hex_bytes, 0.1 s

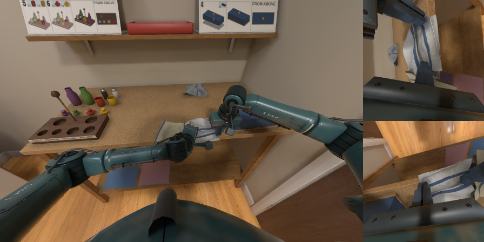R 169 406 382, -2 98 18, -100 0 -9, 2. L 62 418 382, 36 52 77, -22 86 -47, 0. Base. Head -6 41. Camera 476, 0 66 75, 100 0 0

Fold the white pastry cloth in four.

8227E0802800800800FE7800800800800800800FFF800800800800800
